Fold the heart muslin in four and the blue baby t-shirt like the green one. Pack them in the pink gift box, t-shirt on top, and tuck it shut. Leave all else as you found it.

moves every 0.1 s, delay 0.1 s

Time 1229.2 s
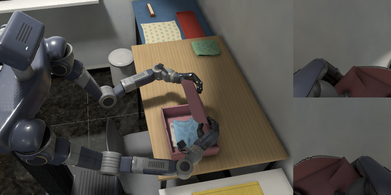C551 R561731407507517598590457501012t515531625i521559625m504558626r487558622l473560609e459745364 L555730449538515409415544471008t515466624i521444625m504444625r488440622l473439609e444755461

R491503499501500493500 L491504498501500494500t500496499i500503499m500503499r500501500
R487506498501500490500 L487507497501500490500t500495499
R484508498502500488500 L484509497502500487500t500496499
R484510498502500486500 L484511497502500486500t500498499
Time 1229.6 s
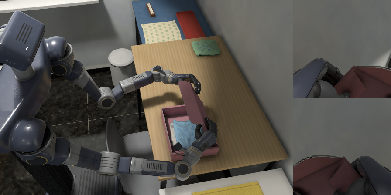C551 R558732407508515599586449501012t515531625i521559625m504558626r487558622l473560609e457747365 L552732449539513409419551472008t515467624i521443625m504443625r488440622l473439609e442756460

R484511498502500486500 L484512497502500486500t500499500i500502500
R486510498502500488500 L486512498502500488500
R489509499501500490500 L489511498501500490500t500497499i500503499
R492507499501500492500 L492508498501500492500t499498499i499502499m501502499
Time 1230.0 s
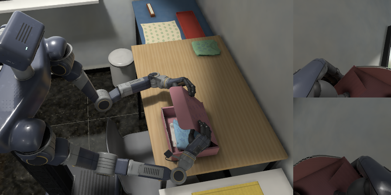C551 R552737406510510599574433499012t515531625i521559625m504558626r487558622l473560609e453750366 L546736448541508409430567474009t515467624i521443626m504443625r488441622l473439609e438759458

R494505499501500494500 L494506499501500494500
R496503499 L496504499500500496500
Lt500495499i500504499m500503499r500501500
Lt500492498i500506498m500504498
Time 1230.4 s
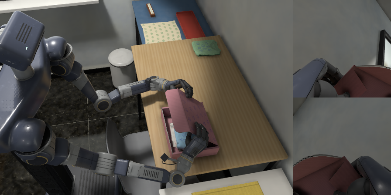C551 R550739406512508599568426498012t516531625i521559625m504558626r487558622l473560609e453750366 L543739447542505409437573475010t515468624i521442626m504443625r488441622l473439609e437759457

R499499500
Lm500505498r500501500
Lt500495499
Lm500504499
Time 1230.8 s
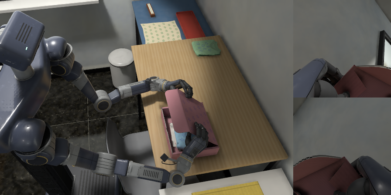C551 R550739406511508599568426498012t516531625i521558625m504558626r487558622l473560609e453750366 L543739447542505409437573474007t515466624i521443625m504443625r488442622l473439609e437759457

R499499499m500499500 Lt500497499i500503499r500501500
R497500495501500500500t500501500 Lt499498499m500503499
R495501490502501500500t500499500i500501500m500501500r500501500l500501500 Lt499499500i500502500
R496502487t500498500i500502500m500502500r500502500l500502500 Lt499499500m500502499
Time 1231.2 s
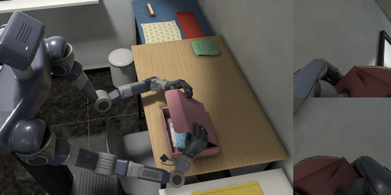C551 R549739405511507599568426497013t515530625i521559625m504558626r487558622l473560609e453751366 L543739447542505409437573475009t515467624i521443625m504444625r488443622l473439609e437759457

R497502486t500498500i500503500m500503500r500503500l500504500 Li500501499
R498502485t500498499i500504500m500503499r500504500 Li500501499m500501499
R497503485t499493499i500511500m500511499r500512499l500511500 Lt500498499
R498503484t499488498i500516499m501513498r500512499l499515500 Lm500501500
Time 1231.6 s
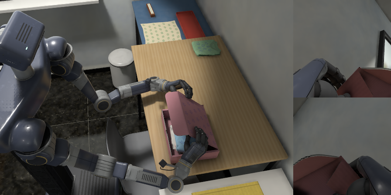C551 R548740399512506599568426496025t516524625i521565626m503564626r487564622l473565609e452751365 L543739447542505409437573475011t514469625i521443625m504443625r488443622l473439609e437759457

R499502484t499489498i500515498m501516498r501514499l498516499 Lt501498500
R500500483501501500500t499493498i500506499m501509499r501506500l500508500 Lt501494499i499504499m500503499
R500500483501502500500t499497499i500499500m500501500r500502500l501501500 Lt501492498i499506498m500504498r500501500
R501499481502502500500t499500500l501498500 Lt501494499i500505499
